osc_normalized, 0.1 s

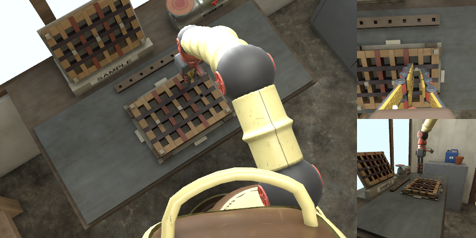R 605 132 131, 1 1 -100, 41 -91 0, 13. Camera 73 235 1479, 28 -3 -96, -15 -99 -1

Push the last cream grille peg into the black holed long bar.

[-0.081, -0.060, -0.028, 0.000, 0.000, 0.000, 0.99]
